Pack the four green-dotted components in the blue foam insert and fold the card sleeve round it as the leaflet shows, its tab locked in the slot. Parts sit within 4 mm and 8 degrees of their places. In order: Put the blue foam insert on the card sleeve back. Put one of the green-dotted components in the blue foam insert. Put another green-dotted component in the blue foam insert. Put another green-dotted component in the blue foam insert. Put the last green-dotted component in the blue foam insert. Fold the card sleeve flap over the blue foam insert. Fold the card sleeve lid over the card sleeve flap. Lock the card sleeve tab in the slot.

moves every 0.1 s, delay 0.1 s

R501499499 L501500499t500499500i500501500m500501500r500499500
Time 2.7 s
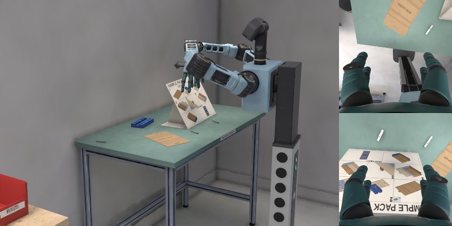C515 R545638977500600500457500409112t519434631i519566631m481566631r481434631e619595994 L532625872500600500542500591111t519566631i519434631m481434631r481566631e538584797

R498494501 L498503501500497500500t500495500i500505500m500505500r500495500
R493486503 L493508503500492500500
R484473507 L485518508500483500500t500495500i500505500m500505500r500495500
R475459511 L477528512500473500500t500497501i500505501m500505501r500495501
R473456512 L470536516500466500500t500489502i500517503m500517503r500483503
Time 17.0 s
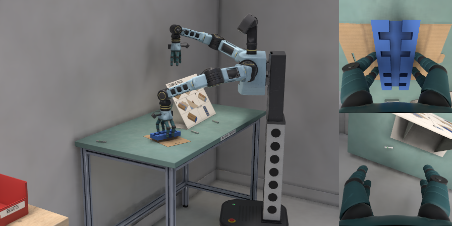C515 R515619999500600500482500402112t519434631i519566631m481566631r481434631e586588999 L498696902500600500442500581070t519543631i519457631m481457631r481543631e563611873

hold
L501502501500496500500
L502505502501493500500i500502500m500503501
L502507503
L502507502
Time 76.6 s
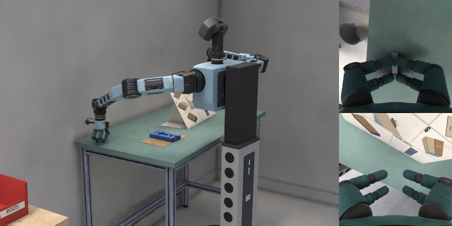C515 R570650998500600500501500600026t519479609i519521609m481521609r481479609e644611985 L409704886500600500530500596001t519507608i519490608m481490608r481508608e457618835

L535470507500485500500t500497498i500505497m500504497r500496497
L552473511500479500500m500505497r500495497
L561477513500475500500t500496498i500506496m500505496r500494496
L566481515500473499500t500496497i500506495m500506495r500494495
L567483516501472499500i500507495m500507495r500493495e503489490
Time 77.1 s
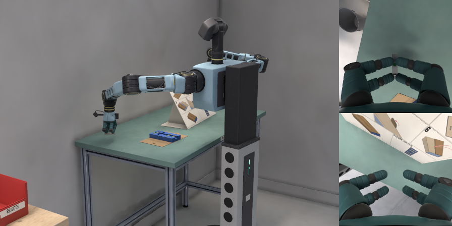C515 R570649998500600500501500600026t519479609i519521609m481521609r481479609e644611985 L424693889499600500507500600001t519507608i519490608m481490608r481508608e458611826

L568487515500472499500t500495496i500508494r500493494
L568491515500471499500
L569498515500471498500t500494496i500509493m500508494r500492493
L569504515501471498500
L568510515500472499500t500494495i500510492m500509493r500491492
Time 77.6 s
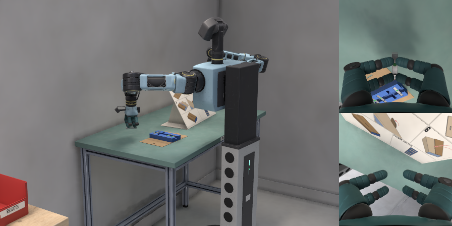C515 R570650998500600500501500600026t519479609i519521609m481521609r481479609e644611985 L450688896498600500469500595001t519507608i519490608m481490608r481508608e459608824

L568513515500472499500e494501531
L567515515500473499500
L564514514501474499500
L552512511501479499500
L537508507501484499500
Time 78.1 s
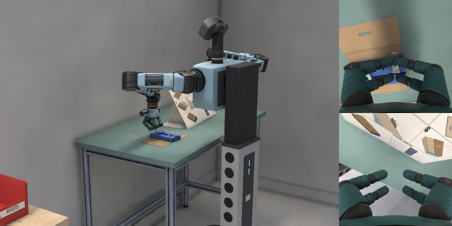C515 R570650998500600500501500600026t519479609i519521609m481521609r481479609e644610985 L479692903499600499432500574001t519507608i519490608m481490608r481508608e457609838

L521505503
hold
hold
hold
hold
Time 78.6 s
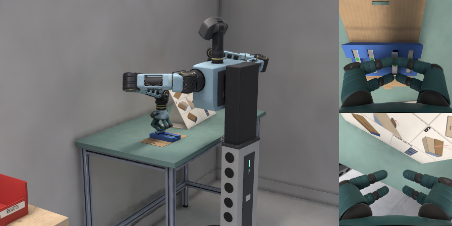C515 R570650998500600500501500600026t519479609i519521609m481521609r481479609e644610985 L492695906499600500420500560001t519507608i519490608m481490608r481508608e457612845

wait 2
L500502500
L499505500500499500500
L499507500
L499507499
L500507499
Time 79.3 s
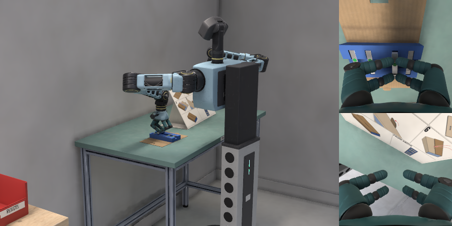C515 R570650998500600500501500600026t519479609i519521609m481521609r481479609e644610985 L492697906500600500420500560001t519507608i519490608m481490608r481508608e457612845

L500506498
hold
hold
L500500499
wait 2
Lt500497498i500505496m500505497r500495497
Lt500500499i500499500m500500501r500500499
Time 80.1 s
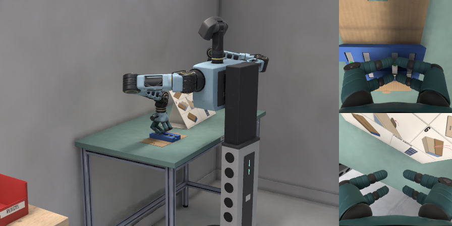C515 R570650998500600500501500600026t519479609i519521609m481521609r481479609e644610985 L491699906500600500420500560001t519507608i519490608m481490608r481508608e457614845

Lt500502500i500498500m500498500r500502500
Lt500505500i500495500m500495500r500505500
L500499499t500512501i500489501m500489500r500512501
Lt500517503i500486503m500485503r500517503
Li500488502m500488502
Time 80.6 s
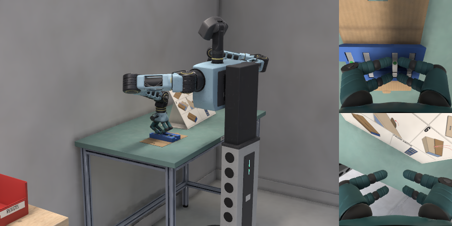C515 R570650998500600500501500600026t519479609i519521609m481521609r481479609e644610985 L491699906500600500420500560011t519513608i519485608m481486608r481512608e457614845

hold
hold
Lt500502500
Lt500501500
L501498499r500502500
L501496499
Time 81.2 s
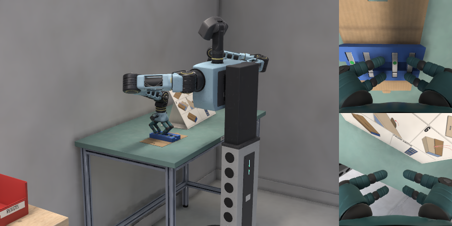C515 R570650998500600500501500600026t519479609i519521609m481521609r481479609e644610985 L491699906500600500420500560036t519527611i519474610m481474610r481525611e457614845

L500492499r500501500
Re499501501 L500487499e500491498
L500482499
L501480499
L501479499
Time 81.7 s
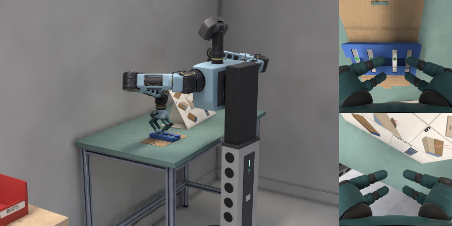C515 R570650998500600500501500600026t519479609i519521609m481521609r481479609e644611985 L491695906499600500420500560036t519527611i519474610m481474610r481526611e457611845

L500482499
L500486498
L500491499
hold
hold
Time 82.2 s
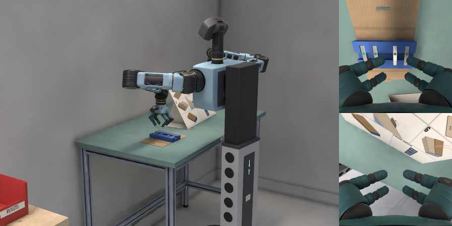C515 R570650998500600500501500600026t519479609i519521609m481521609r481479609e644611985 L492688906500600500420500560036t519527611i519474610m481474610r481526611e457608843

hold
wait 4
B496499500
B483498500
B468496500
B456494500
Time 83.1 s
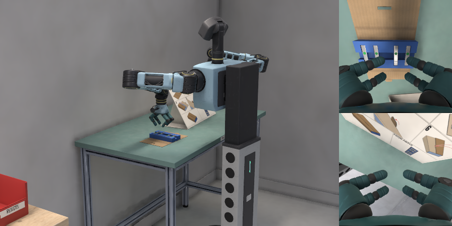C515 R571650998500600500501500600026t519479609i519521609m481521609r481479609e646611984 L492688906500600500420500560036t519527611i519474610m481474610r481526611e459608841

B453493500
B458494500
L498501501 B470496500
R493502504 B486498500
hold
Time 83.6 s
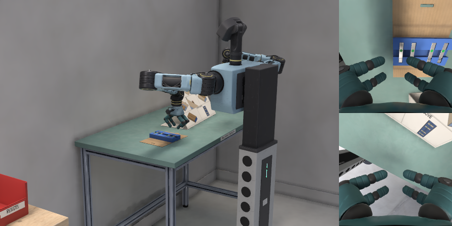C515 R593649984499600500501500600026t519479609i519521609m481521609r481479609e664611972 L514687892499600500420499560036t519527611i519474610m481474610r481526611e477608830

hold
hold
hold
hold
hold
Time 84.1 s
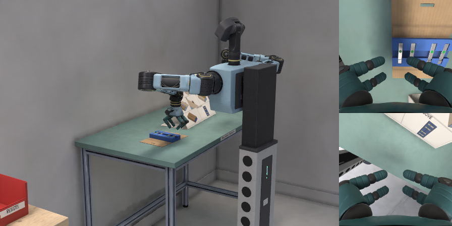C515 R591650985500600500501500600026t519479609i519521609m481521609r481479609e665611972 L512688892500600500420500560036t519527611i519474610m481474610r481526611e478608829

hold
hold
R494502494500504500500t500495502i500506502m500505502r500495502 L492499494
R488505487500510500500 L482498487
R476511477500518500500m500504501 L465497478
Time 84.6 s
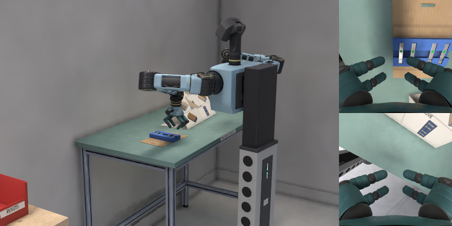C515 R591650984500600500502500600027t519478609i519521609m481522610r481478609e665611972 L512687892500600500420500560036t519527611i519474610m481474610r481526611e478608828

R465515469500525500500m500502500 L450498470
R458519464500530500500i500501500 L439504465
R455520462500533500500 L436512462
R454521461500534501500 L438520463500500500500
R455521461501534501500e446500518 L443525465e511507472
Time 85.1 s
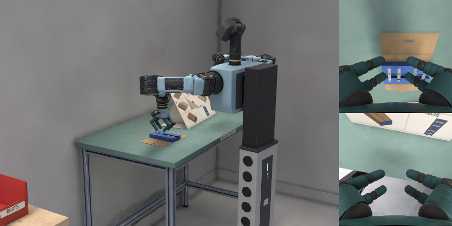C515 R578656974501600500533500594036t519474611i519526611m481526611r481474611e651610980 L494688882500600500420500560036t519527611i519474610m481474610r481526611e481609808

R455522461500534501500e442501514 L455523472
R455521462500534501500e441501510 L468517480
R455521461500534501500 L483509489
R455521461500534501500
R455521461500534502500
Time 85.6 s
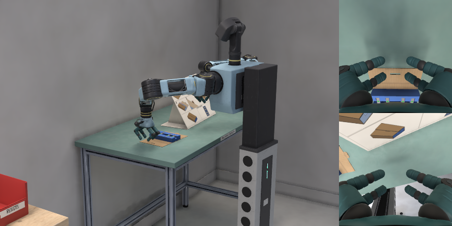C515 R556666955502600500579499561037t519474611i519527611m481526611r481474611e626610986 L472697869501600500420500560036t519527611i519474610m481474610r481526611e484612799

R455521462500534502500
R455521462500534502500
R455521461500534501500
R454521461500534501500
R454521462501534501500
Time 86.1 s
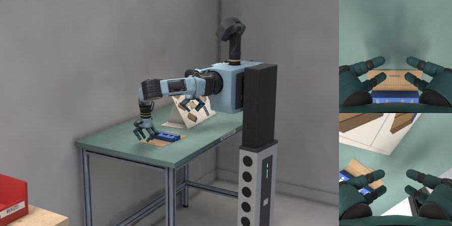C515 R538675940501600500598499519037t519474611i519527611m481526611r481474611e599615981 L472697869500600500420500560036t519527611i519474610m481474610r481526611e484612799

R455521462501534502500
R455521462501533502500
R456521463500533502500e459512462
R458520465500531502500
R467516472500526502500
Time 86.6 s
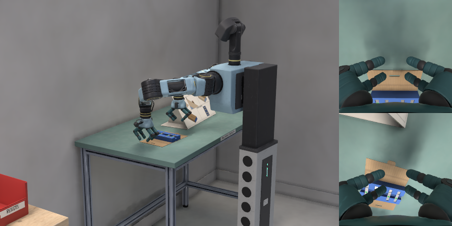C515 R515686922502600500593498463037t519474611i519527611m481526611r481474611e576621966 L472697869500600500420500560036t519527611i519474610m481474610r481526611e484612799

R477511480500519502500
R488505489
R495502496
R499500500500501501500
hold
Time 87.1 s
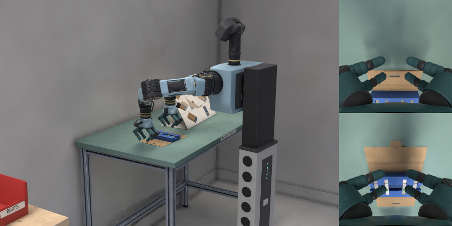C515 R505691913501600500580499440037t519474611i519527611m481526611r481474611e568624956 L472697869500600500420500560036t519527611i519474610m481474610r481526611e484612799

hold
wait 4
R502499500
R502499501 L502499501
hold
R502499501
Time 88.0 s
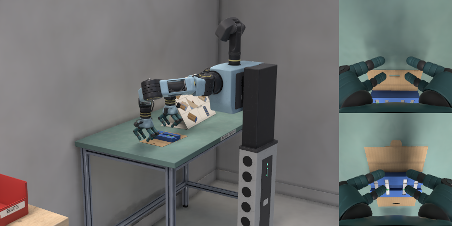C515 R505691913500600500580500440037t519474611i519527611m481526611r481474611e568624956 L472697869500600500420500560036t519527611i519474610m481474610r481526611e484612799

hold
hold
R502508500494500505500 L504509502
R503516499488500509500 L506519504
R502520499483500513500 L507522505
R501518499482500514500 L505519504
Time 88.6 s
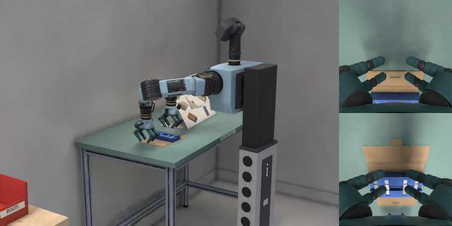C515 R505693913496600494580500440037t519474611i519527611m481526611r481474611e571626959 L473700869500600500420500560036t519527611i519474610m481474610r481526611e483613801

R500514498481500514500 L503513502
R500511497482500513500 L502509500
R500507498487500509500 L501505500
hold
R500501500498501502500 Lm500499501
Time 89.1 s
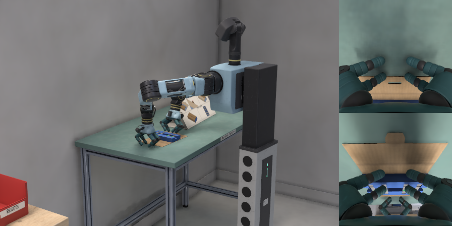C515 R504699912479593470580499441037t519474611i519527611m481526611r481474611e582635967 L474706871500600500420500560036t519526610i519474610m481474610r481526610e482614804

Li500499501
hold
R501499500 Lr500501501
R501500500
R501506500498500501500 L502502500t500501501
R501512500497500502500 L503501501i500498502
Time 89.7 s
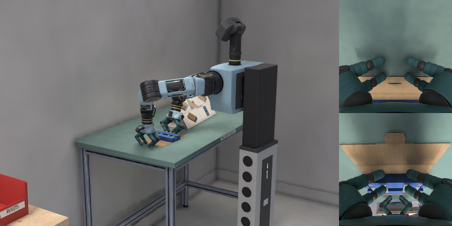C515 R504699911476591468580500440037t519474611i519527611m481526611r481474611e583636967 L474706871500600500420500560035t519526610i519474610m481474610r481526610e482614804

R501515500497500502500 L504500502m500498502
R502516500 L504500503r500501501
Rm500501501r500499501 L504501504
Rr500498502 L504501505
R501510500m500502502 L504499505
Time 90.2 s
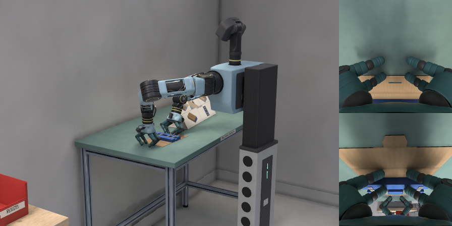C515 R504702911473590465580500440036t519474610i519526610m481525609r481475609e585638967 L474705871500600500420500560037t519527611i519474611m481474611r481527611e482614804

L504497505
Rt500499501r500497503 L505494505
Rm500503503 L505490506
L505486506500500500500i500500499
Ri500502502 L505484506i500501499m500498500
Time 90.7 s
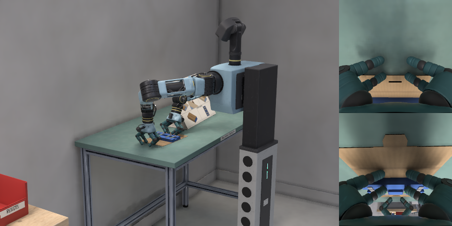C515 R504702911474590465580500440035t519474610i519525610m481525609r481475609e585638967 L475704871500600500420500560038t519527611i519473612m481474611r481527611e482614804

Rt500498502m500504504r500496504 L505482506
L505481507
L507480509
Ri500503503r500495504 L508480511e499491505
Rt500497503m500505504 L508483511
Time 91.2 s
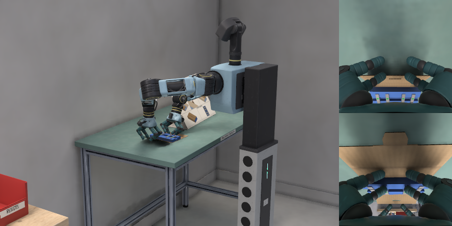C515 R504702912473590465580500440035t519475610i519525610m481525610r481475610e585638967 L476696873500600500420500559037t519527611i519473611m481473611r481526611e482612803

L506488508
Ri500504503r500494504 L500497500r500501500
Rm500506504 L493506491m500499500
L489520485
Rt500496502 L488531483m500500499r500500499
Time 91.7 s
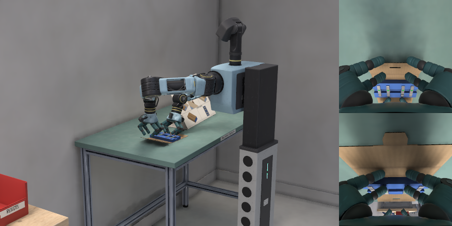C515 R504702912473590465580500440035t518474611i519525610m481525610r481475611e584639967 L477693875500600500420500560037t519527611i519473611m481473611r481527611e482610804

Ri500505503m500507504r500493504 L491533488
L496528494
L501517501
Rm500508504 L504508505501500500500r500500501
Ri500506503r500492504 L504500506506500496500
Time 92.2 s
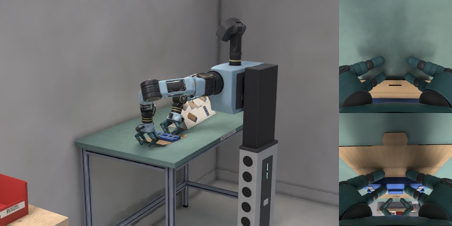C515 R504702912473590465580500440035t518474611i519525610m481525611r481475611e584639967 L474705870500600500420500560037t519527611i519473611m481474610r481526610e482614804

L503495504511500492500
Rm500509504 L503492504515500489500m500499501
Rr500491504 L503491504517500487500r500501500
Ri500506503 L504489506518500486500
Rt501497502m500509504 L505488507518499487500
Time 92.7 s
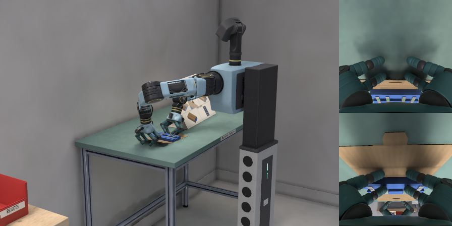C515 R504702912473590465580500440036t518473611i519526610m481525611r481475611e584639967 L476703873512598515420500560037t519527611i519473611m481474611r481526611e485615798

Ri500506503 L506484509514499490500
L508481511509500494500
Rr500492503 L510477515505500497500
L513477518
L515479520e495494508
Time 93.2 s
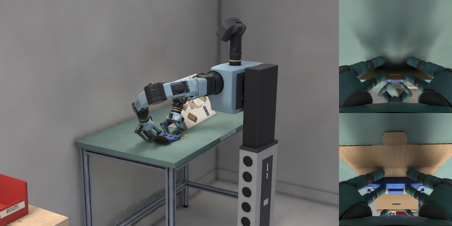C515 R504702911473590465580500440037t520474611i519527611m481527611r481473611e584638967 L479696877525591533420500559037t519527611i519473611m481473611r481527611e487615793

Rt499496502 L516482522e493493512
L517487524
L517491524
L516497522
L514502519
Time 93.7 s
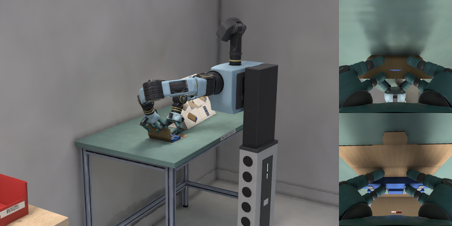C515 R504702911473590465580500440037t519474611i519527611m481527611r481473611e584638967 L486688887525591534419500559037t519527611i519473611m481473611r481527611e485613797

Rm500507503r500493502 L511507515m500501500
L508510511
L504513505
L500514500
L497515496m500500499
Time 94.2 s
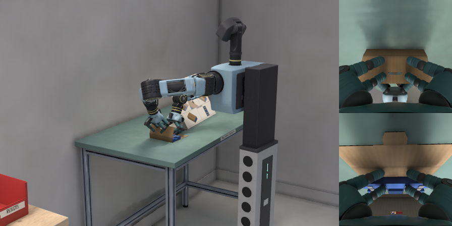C515 R504702912473590465580500440037t519474611i519527611m481527611r481473611e584638967 L490691893525591534419500559037t519527611i519473611m481474611r481526611e482613803

Ri500504502 L497515495
R501511499 L500513499m500499500
Rr500494502 L504511505
Rt498496502 L507511510
L508512511
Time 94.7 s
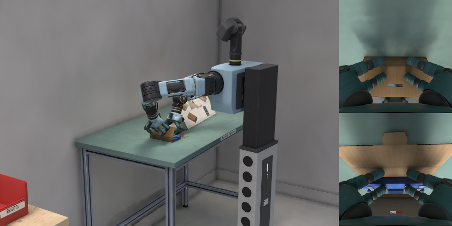C515 R504702912473590465580500440037t520474611i519527611m481527611r481473611e584638967 L490696892525590534419500559037t519527611i519473611m481474610r481526610e482615804

L506513509m500499501
Rt500497501 L504513505
Rt501501500i500499500m500499500r500501500 L502511502m500498502
Rt501504498i500495498m500495498r500505498 L500509500r500502502
Rt501506498i500492497m500492497r500508497 L498508498m500497503
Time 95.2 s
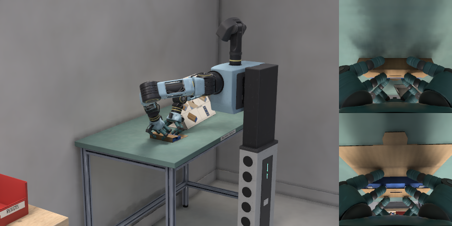C515 R504702912474590465580500440038t518473612i519527611m481527611r481473611e584638967 L492700895525590535419500559037t519527611i519473611m481475609r481525609e481617808

Rt500505498i500493497m500493497r500507497 L497508497r500503503
Rt500502499i500497499m500497499r500503499 L497508496
Rt500500501i500501500m500501501r500499501 Lm500496504
Rt500498501i500503501m500503502r500497502
Rt500498502i500504502m500503503 Lm500495505r500504504
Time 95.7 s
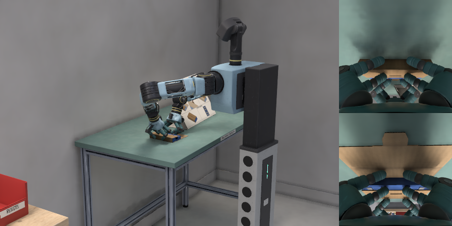C515 R504703911473590465580501440027t519477608i519520608m481521607r481479607e584639967 L491700894525590535419499559037t519527611i519473611m481475609r481525609e481617807

Rm500504503r500496503
R501507500t500502500i500498500m500498501r500502501
R501500500501500498500t500506497i500492496m500492497r500508497 Lm500494506r500505505
R502492500503500496500t500511494i500485491m500486492r500515492
R504487503508499493500t500513492i500482487m500482488r500518488
R506484508513499490500t500512493i500486491m500486491r500515491 Lm500494506r500506505
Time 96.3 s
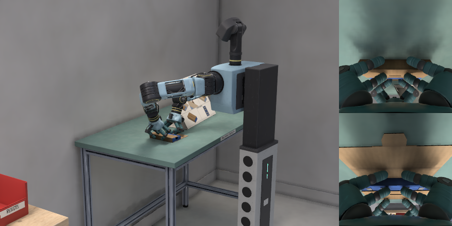C515 R504702911475591467580500440018t519481607i519515605m481515605r481485605e584638967 L491700894525590535419500559037t519527611i519473611m481475610r481525610e481617807

R511490514517500488500t500511493i500490496m500490496r500510496 Lm500494506r500507505
R514496519519500486500t500502504i500504509m500504509r500496509 Lm500493506
R515501521519500486500t500499503i500505508m500503507r500497507 Lr500508505
R513503519518500486500t500498504i500507509m500505507r500496507
R509502512t500500501m500502503r500498503
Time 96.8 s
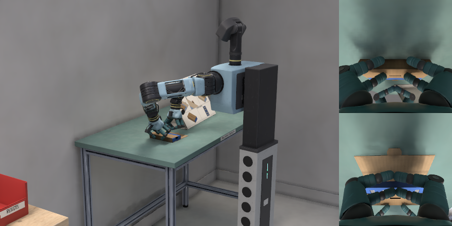C515 R509699918492599489580500440000t519490608i519506605m481508606r481492606e577630964 L491700894525590535419500559037t519527611i519473611m481475610r481525610e481617807

R504501506506500495500 Lm500492506r500509505
Ri500501501
Lr500510505
R500500501500500500500 L500500501500500500500
Lm500491507
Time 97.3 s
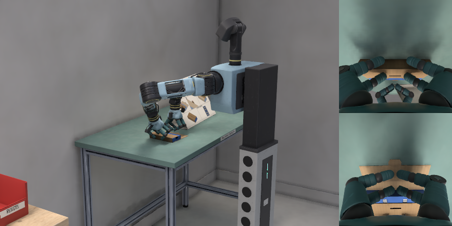C515 R512699921500600499580500440003t519490609i519510609m481510609r481491609e574629962 L491700894525590535419500559037t519527611i519473611m481475610r481525610e481617807

Lm500491506r500510504
hold
Lm500493503r500506502
R502500500 Lm500494502r500505501
L503508499499500501500r500504500
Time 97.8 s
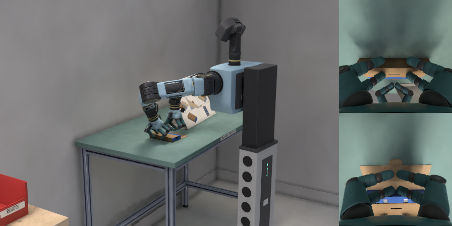C515 R511699921500600499580500440003t519490609i519510609m481510609r481491609e575628962 L491699894526590536420500559037t519527611i519473611m481472613r481530614e481617806

R502501500501500500500 L503514499497500502500m500495501r500503499
L504516499m500496501r500503499
Lr500503499
Lr500503500
hold
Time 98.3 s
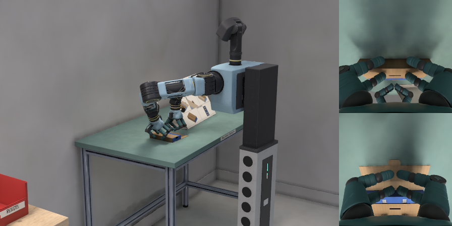C515 R512699921500600500580500440003t519490609i519510609m481510609r481491609e574628962 L491700894525590535420499559037t519527611i519473611m481474611r481527611e481617807

Lr500504501
hold
R499500501
R500502503
R504507510499500501500
R508512515498500501500
R509515516497500502500
